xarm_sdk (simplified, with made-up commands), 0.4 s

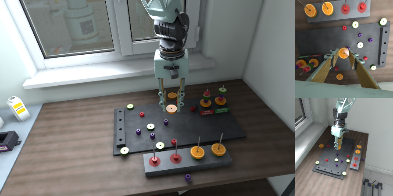R 817 -197 124, 2 0 -100, -33 95 -1, 44. Base. Camera 218 -412 659, 69 38 -61, 43 -90 -7
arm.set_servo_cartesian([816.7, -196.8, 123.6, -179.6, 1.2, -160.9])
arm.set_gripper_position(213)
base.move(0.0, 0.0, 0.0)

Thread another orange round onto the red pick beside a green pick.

arm.set_servo_cartesian([727.0, -238.5, 161.1, -180.3, 0.2, -153.9])
arm.set_gripper_position(195)
